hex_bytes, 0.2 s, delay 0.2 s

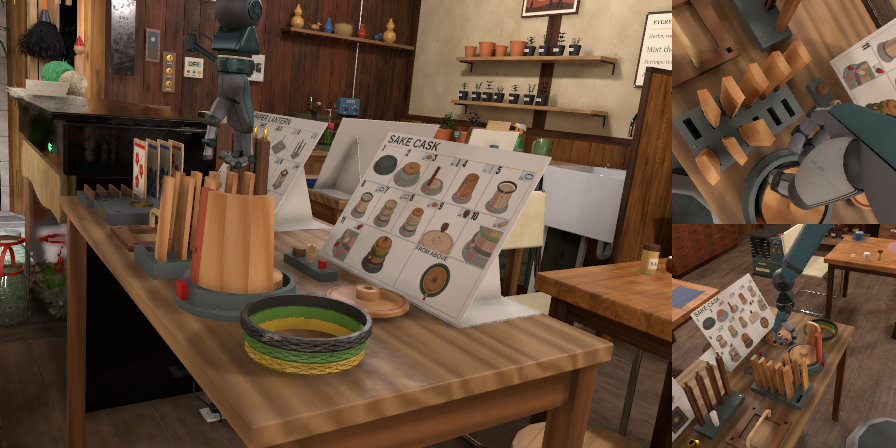R -203 109 1007, -41 80 -44, 54 60 59, 13, tips 17 50 120, 23 78 99, 3 80 105. Base. Camera 323, 2 20 98, 100 -9 0

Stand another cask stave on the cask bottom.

85A8C18F87ED856873DC5800800800800800800800800800800800800
